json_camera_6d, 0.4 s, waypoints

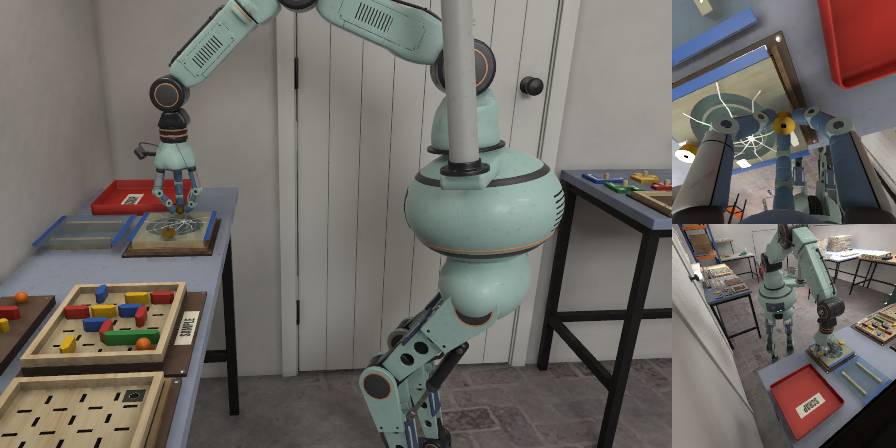R -355 -42 1291, -1 94 35, 72 -23 66, 21, tips 0 -19 146, 16 9 147, -16 9 147. Base. Camera 457, 2 -94 -34
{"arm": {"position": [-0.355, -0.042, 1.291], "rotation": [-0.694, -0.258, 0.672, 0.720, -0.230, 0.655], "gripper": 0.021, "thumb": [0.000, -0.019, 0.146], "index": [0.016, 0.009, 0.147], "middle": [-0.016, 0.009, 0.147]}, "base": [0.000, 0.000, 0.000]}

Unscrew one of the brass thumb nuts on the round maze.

{"arm": {"position": [-0.354, -0.043, 1.290], "rotation": [-0.986, 0.047, -0.161, -0.167, -0.347, 0.923], "gripper": 0.006, "thumb": [0.000, -0.011, 0.143], "index": [0.004, 0.003, 0.141], "middle": [-0.004, 0.003, 0.141]}, "base": [0.000, 0.000, 0.000]}
